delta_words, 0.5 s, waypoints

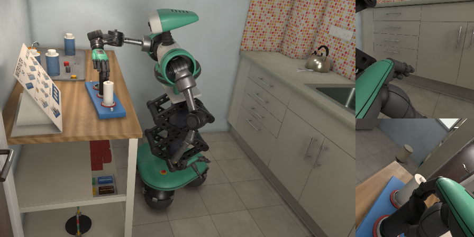R -309 551 1415, 9 97 -22, 41 -23 -88, 42, tips 15 18 124, 24 74 125, 6 75 125, -10 42 56, -22 42 51. L 298 1099 1453, 83 55 -8, -40 48 -78, 96, tips 15 12 123, 21 -106 124, 4 -106 125, -13 -107 122, -28 -104 102. Base. Camera 1532, 6 47 88, 99 -12 0

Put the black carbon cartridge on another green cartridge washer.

R down 12 tipaway 0 close 14t500511498i499494498m500494498r500500500l501500500 L right 0 B500500500
